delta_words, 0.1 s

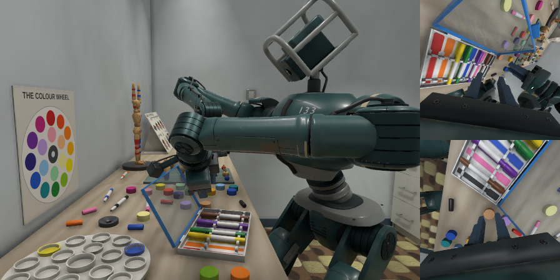R -4 232 823, -1 100 0, -80 -1 -60, 23. L -17 193 638, 9 68 73, -11 -72 68, 34. Base. Camera 331, 0 13 99, 100 -1 0

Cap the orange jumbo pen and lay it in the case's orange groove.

R left 42 up 20 away 43 cw 23 tipleft 1 L right 0 B500500500
